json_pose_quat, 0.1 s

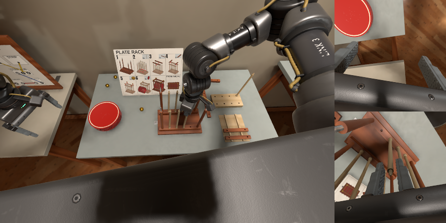R 399 -163 1016, 0 1 -100, -78 62 0, 21. L 402 380 1133, 0 0 -100, -87 50 0, 110. Base. Head -11 61. Camera 115 -12 1573, 47 -9 -88, -18 -98 0
{"right": {"position": [0.399, -0.163, 1.016], "rotation": [0.002, -0.435, 0.901, 0.002], "gripper": 0.021}, "left": {"position": [0.402, 0.380, 1.133], "rotation": [0.001, -0.501, 0.866, 0.000], "gripper": 0.110}, "base": [0.000, 0.000, 0.000], "head": [-0.186, 1.069]}

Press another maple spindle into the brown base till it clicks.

{"right": {"position": [0.398, -0.163, 1.017], "rotation": [0.001, -0.435, 0.900, 0.002], "gripper": 0.027}}
